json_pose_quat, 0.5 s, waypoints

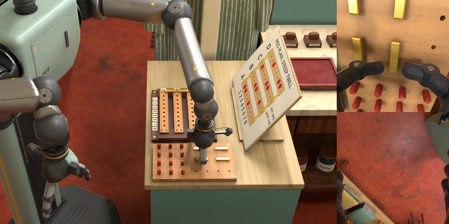R 421 -383 282, 0 0 -100, 0 100 0, 126, tips 0 -75 145, 23 74 147, 0 74 147, -23 74 147. L 600 117 24, -3 6 -100, 46 -88 -7, 20, tips 0 20 129, 23 -102 130, 0 -18 131, -23 -101 131. Base. Camera 1007 -999 1300, -32 67 -67, 90 44 1
{"right": {"position": [0.421, -0.383, 0.282], "rotation": [0.002, 0.000, -1.000, -0.001], "gripper": 0.126, "thumb": [0.000, -0.075, 0.145], "index": [0.023, 0.074, 0.147], "middle": [0.000, 0.074, 0.147], "ring": [-0.023, 0.074, 0.147]}, "left": {"position": [0.600, 0.117, 0.024], "rotation": [0.035, -0.970, -0.239, 0.009], "gripper": 0.020, "thumb": [0.000, 0.020, 0.129], "index": [0.023, -0.102, 0.130], "middle": [0.000, -0.018, 0.131], "ring": [-0.023, -0.101, 0.131]}, "base": [0.000, 0.000, 0.000]}

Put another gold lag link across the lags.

{"left": {"position": [0.600, 0.118, 0.006], "gripper": 0.010, "thumb": [0.000, 0.015, 0.129], "index": [0.023, -0.103, 0.129], "middle": [0.000, -0.012, 0.131], "ring": [-0.023, -0.103, 0.129]}}
